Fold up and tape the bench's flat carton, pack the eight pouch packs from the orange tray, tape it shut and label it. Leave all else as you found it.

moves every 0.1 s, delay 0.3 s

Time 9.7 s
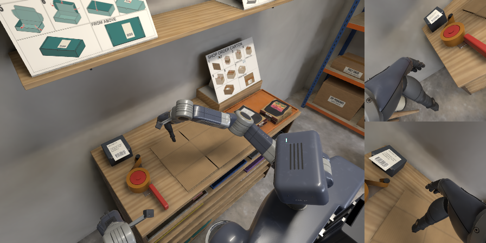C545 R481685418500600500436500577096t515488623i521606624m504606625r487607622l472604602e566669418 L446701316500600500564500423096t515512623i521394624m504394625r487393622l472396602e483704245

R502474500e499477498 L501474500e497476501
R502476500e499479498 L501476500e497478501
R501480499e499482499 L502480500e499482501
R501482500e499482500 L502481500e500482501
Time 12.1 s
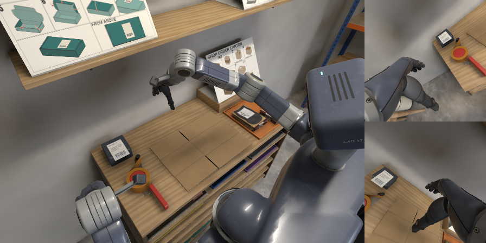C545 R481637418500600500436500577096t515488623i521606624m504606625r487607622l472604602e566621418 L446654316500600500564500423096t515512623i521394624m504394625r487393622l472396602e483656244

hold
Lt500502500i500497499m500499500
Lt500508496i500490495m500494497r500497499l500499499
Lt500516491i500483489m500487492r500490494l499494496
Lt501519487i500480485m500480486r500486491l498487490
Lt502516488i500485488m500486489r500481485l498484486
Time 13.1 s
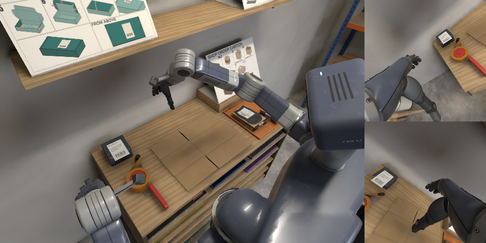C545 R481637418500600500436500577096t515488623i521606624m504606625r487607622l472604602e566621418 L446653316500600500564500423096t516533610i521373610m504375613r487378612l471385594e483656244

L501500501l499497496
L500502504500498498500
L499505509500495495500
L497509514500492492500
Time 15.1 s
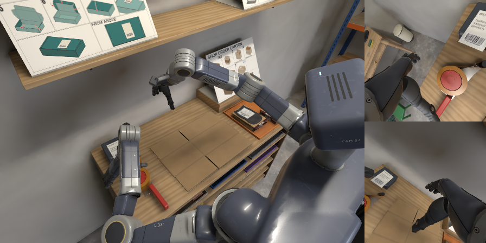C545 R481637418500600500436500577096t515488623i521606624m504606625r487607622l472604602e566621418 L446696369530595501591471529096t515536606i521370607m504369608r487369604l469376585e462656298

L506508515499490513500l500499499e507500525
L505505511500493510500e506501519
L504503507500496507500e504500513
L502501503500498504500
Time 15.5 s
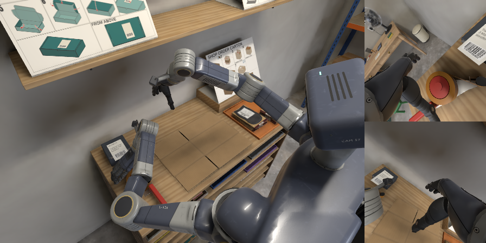C545 R481637418500600500436500577096t515488623i521606624m504606625r487607622l472604602e566621418 L447703378509600500586493550096t515536606i521370607m504369608r487369605l469376584e465656313

L501499501
hold
hold
hold
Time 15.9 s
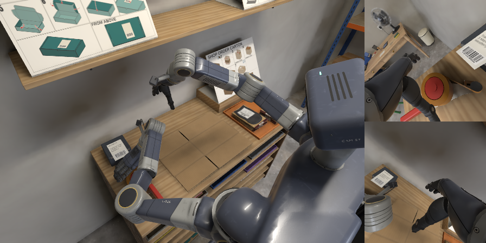C545 R481637418500600500436500577096t515488623i521606624m504606625r487607622l472604602e566621418 L448704381500600500583500555096t515536606i521370607m504369608r487369604l469375583e466656319

hold
L503498499
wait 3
L502515498t500496505i500505504m500505504r500505504l501504505
L502530497
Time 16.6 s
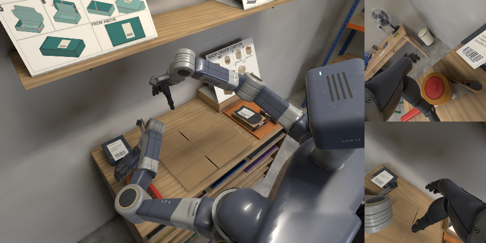C545 R481637418500600500436500577096t515488623i521606624m504606625r487607622l472604602e566621418 L448704381500600500583500555096t515536606i521370607m504369608r487369604l469375583e466656319

L502530497i500504504m500505505r500504504l502505505
L502523498t500497502i500503503m500505504r500504504l501503504
L501519499t500497502i500504503e503506500
L502517500t500497502
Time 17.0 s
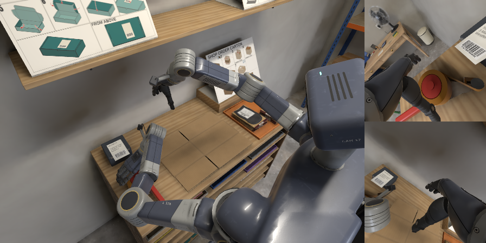C545 R481637418500600500436500577096t515488623i521606624m504606625r487607622l472604602e566621418 L448713380500600499583500555096t515533610i521375610m504374612r487374608l470379588e467660318

L502510500500501500500t500499501i500501501
Lt500492504i500504502m500504501
Lt500499500i500499499m500501500
L501499499t500495503i500503501m500502501
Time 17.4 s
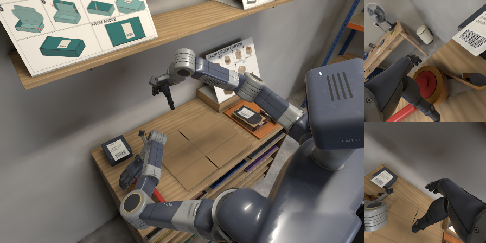C545 R481637418500600500436500577096t515488623i521606624m504606625r487607622l472604602e566621418 L449721380500600500584500555096t515529613i521378614m504378615r487377611l471381591e469664318

Lt500503499i500500501m500501502r500504503l501502502
L501500499t500501500i500502502m500503503r500506504l501503503
Lt500501500i500502502m500503503r500506504l500504504
Lt500497502i500504503m500504503r500505503l500505504
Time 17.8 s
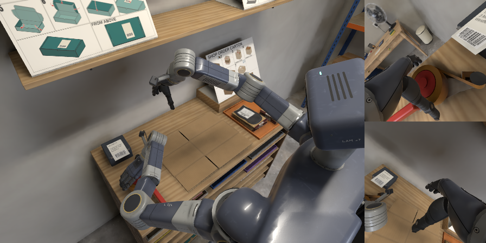C545 R481637418500600500436500577096t515488623i521606624m504606625r487607622l472604602e566621418 L449721380500600500584500555096t515525616i521381615m504381616r487378612l471382591e469664317

L501499500t500496503m500505504r500505503l500505504
Lt500496502i500504503m500505503r500505503l500505504
Lt500496502i500504503m500505503r500504503l500505504
Lt500496502i500505503m500506503r500504503l500505503
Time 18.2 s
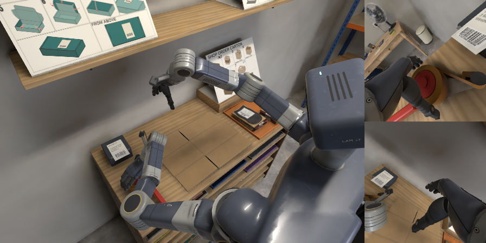C545 R481637418500600500436500577096t515488623i521606624m504606625r487607622l472604602e566621418 L448721380500600500584500555096t515524616i521383617m504384620r488385617l472387596e469664317

Lt500497502i500506504m500505503r500505502l500507504
Lt500497501i500505503m500505501r500506501
L501501500t500495503i500507503m500505500r500506501l500502501
L501500500t500495503i500507503m500505500r500506501
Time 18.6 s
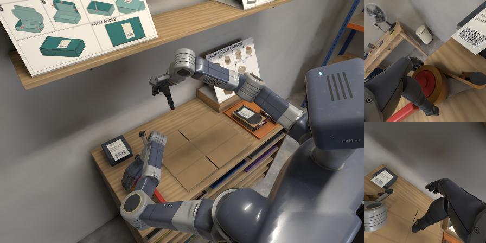C545 R481637418500600500436500577096t515488623i521606624m504606625r487607622l472604602e566621418 L448721380500600500584500555096t515519619i521389621m504392624r488390621l472394601e469664317

Lt500495502i500502500m500506500r500506500l500499500
Lt501489503i500506502m500504501l500504502
Lt501471505i500514504m500507501r500501500
Lt501455503i499523505m500511501r500506501
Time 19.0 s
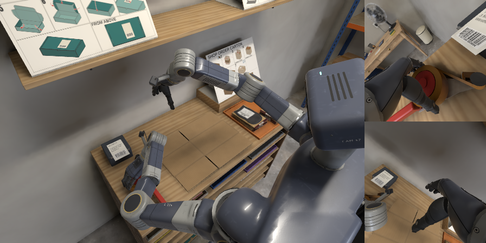C545 R481637418500600500436500577096t515488623i521606624m504606625r487607622l472604602e566621418 L448721380500600500584500555096t515517621i521393624m504397625r488398622l472397603e469664317

Lt501454502i499525505m500514501r500508501
Lr501508501
Li499526505m501516500
R501499499 Lt500457501
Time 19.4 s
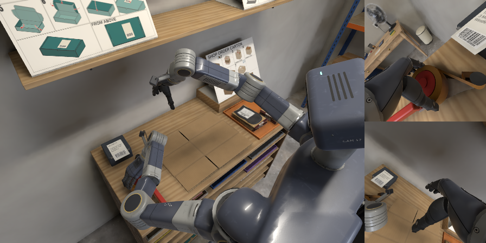C545 R482637418500600500436500577096t515488623i521606624m504606625r487607622l472604602e566621418 L449721380500600500584500554096t515512623i521394624m504397625r487399621l472401605e469664318

R502499499
hold
L501501499
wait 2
L501491499t498457501i498526505m501515500r502508501
L500480498
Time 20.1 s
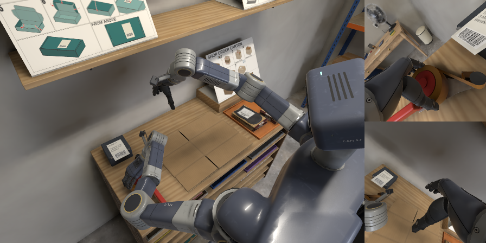C545 R482636418500600500436500577096t515488623i521606624m504606625r487607622l472604602e566621418 L449721380499600500584501554096t516512623i522394624m504397625r487400621l472401605e469664318

L499467498
L500458496e492481499
L498459488e489478491
L494466479e486472482
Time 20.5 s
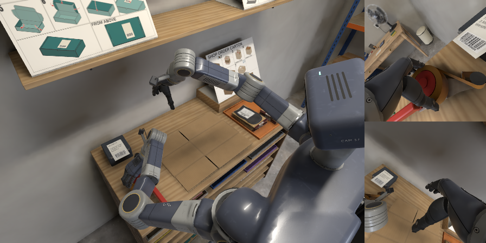C545 R481637418500600500436500577096t515488623i521606624m504606625r487607622l472604602e566621418 L448716380500600500584500555096t516513623i522394624m504397625r487400621l472401605e468663317

L491473471e485467474
L489478468e487465471
L494487478e493477482
Le498491495
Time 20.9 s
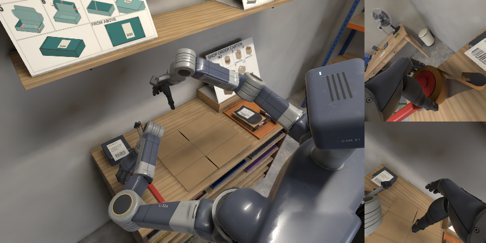C545 R482636418500600500436500577096t515488623i521606624m504606625r487607622l472604602e566621418 L445699372500600500584500554096t514513622i522394624m504397625r487400621l472401605e462650309

L502498500
hold
Lt499458502i497526505r502509501
hold
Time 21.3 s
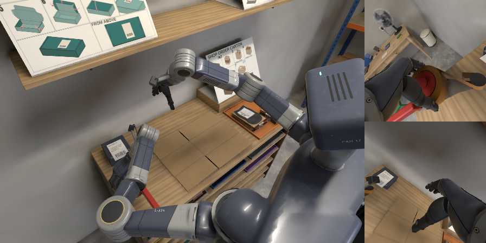C545 R481636418500600500436500577096t515488623i521606624m504606625r487607622l472604602e566621418 L444697366500600500584500555096t515513622i522394624m504397625r487400621l472401605e460644304

B499497500
B497488500
B493475499
B490462499
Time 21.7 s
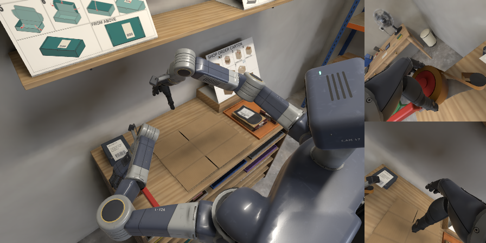C545 R481637418500600500436500577096t515488623i521606624m504606625r487607622l472604602e566621418 L443697366500600500584500555096t514513622i521395624m504397625r487400622l472401605e460644304

B487452499
B485445498
B484442498
B484442499
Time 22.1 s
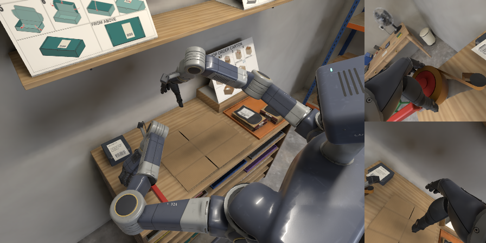C545 R493637423501600500436500577096t515488623i521606624m504606625r487607622l472604602e576621423 L455697372500600500584500554096t514514622i521395624m504398625r487400622l472401605e469644309

B485445499
B486450498
B489459499
B492471499
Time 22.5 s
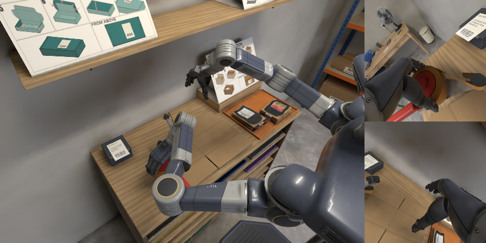C545 R518636435500600500437500577096t515488623i521606624m504606625r487607622l472604602e599621433 L480697384500600500584500554096t514514622i521395624m504398625r487400622l472401605e493644319

B496484499
Lt501457502i497524504m501514500r503509501
hold
hold
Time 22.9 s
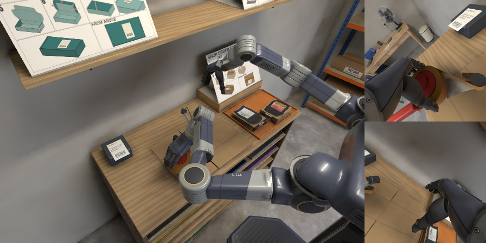C545 R535636443500600500437500578096t515488623i521606624m504606625r487607622l472604602e617621441 L496696392499600499584501554096t514514622i521395624m504398625r487400622l472401605e510644328

hold
L505496501500500500500
hold
Lt498458502i497525505
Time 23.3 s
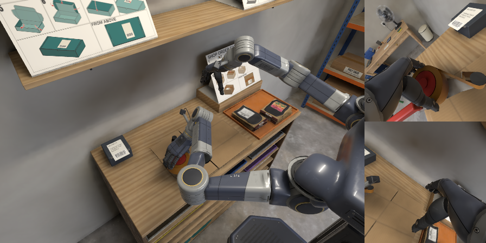C545 R533637442501600500437500577096t515488623i521606624m504606625r487607622l472604602e618621441 L494697391500600500584500554096t516513622i521394624m504397625r487400622l472401605e511644328

hold
hold
hold
L492497481500504500500e496486478
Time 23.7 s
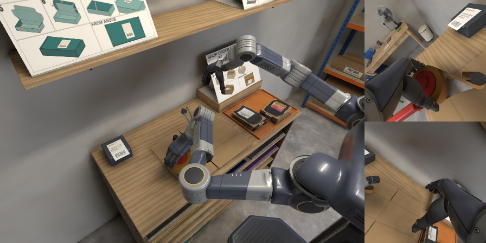C545 R534636443500600500437500578096t515488623i521606624m504606625r487607622l472604602e618621442 L496697391500600500584500554096t516514622i521395624m504397625r487400622l472401605e511644328

L482498462500508500500e495481454
L477500453500510500500e500490447
L477502453500510500500t497458502e505496446
L477505455500509500500e508495450
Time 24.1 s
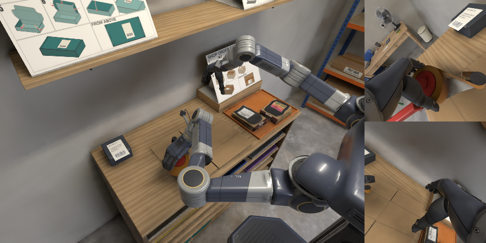C545 R534637443500600500437500578096t515488623i521606624m504606625r487607622l472604602e618621442 L492697386500600500586500550096t516514622i521395624m504397625r487400622l472401605e510642325

L478509457500509500500e513505451
L478510459500509500500e516508454
L480514459500509500500e518507459
L484520465499507500500e516508468
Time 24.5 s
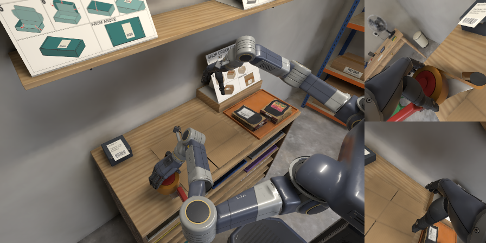C545 R534637442500600500437500577096t515488623i521606624m504606625r487607622l472604602e618621442 L482700366500600500593500537096t515514622i521395624m504397625r487400622l472401605e512638301

L488524474500505500500e512508480
L494530486500503500500e506512493
L498532495e502517502
L501525501e500515505
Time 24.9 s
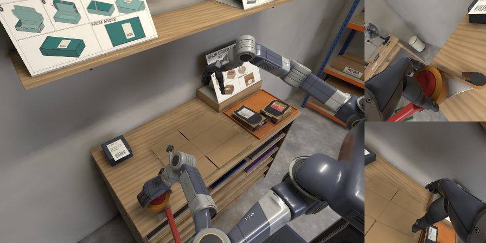C545 R534636442500600500437500578096t515488623i521606624m504606625r487607622l472604602e618621442 L473710349501600500597499524096t515513622i521395624m504397625r487400622l472401605e521643280

L502514501e500509503
L502504499e499503503
Lt497459502i496524504r503509501e499501502
hold
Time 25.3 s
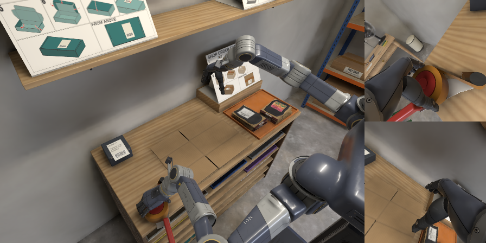C545 R534637442500600500437500578096t515488623i521606624m504606625r487607622l472604602e618621442 L472721348501600500597499523096t515513622i521395624m504397625r487400622l472401605e522648281

hold
L502502500500500500500t497468504i497519505m501511501r502507501l501501501
Lt499490502i499506502m501504500r501502500l500500501
Lt500501500i500499500m500499500r500499500l500499499
L501501500t500502499i500497499m500498500r500498500l499497498
